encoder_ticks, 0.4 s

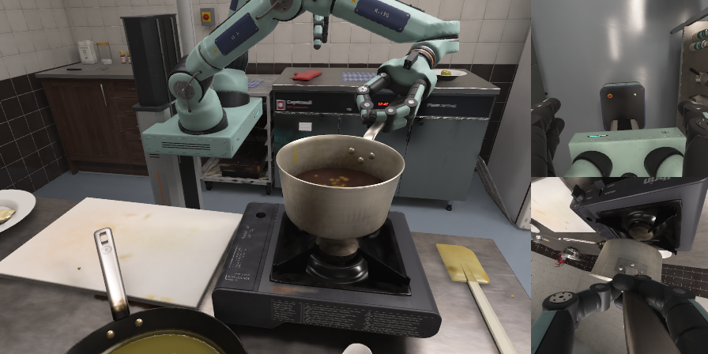R joints 1 48 -16 61 -110 126 -27, 583 -595 1157, -49 -76 -42, 87 -45 -21, 0, tips 0 -9 174, 15 0 167, -15 4 173. L joints -42 18 -2 95 -44 97 104, 443 14 1237, 0 0 -100, 0 -100 0, 152, tips 0 92 177, 15 -91 178, -15 -91 178. Torso joints 541. Camera 508 -1233 1356, -19 87 -46, 98 20 -3
2059,2592,1863,2745,795,3479,1738,0,0,-9,174,15,0,167,-15,4,173,1571,2248,2023,3125,1542,3157,3232,152,0,92,177,15,-91,178,-15,-91,178,541

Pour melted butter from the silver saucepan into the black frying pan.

2060,2556,1862,2832,770,3448,1794,0,0,-3,172,15,-16,154,-15,2,172,1571,2245,2024,3128,1543,3155,3234,152,0,92,177,15,-91,178,-15,-91,178,541
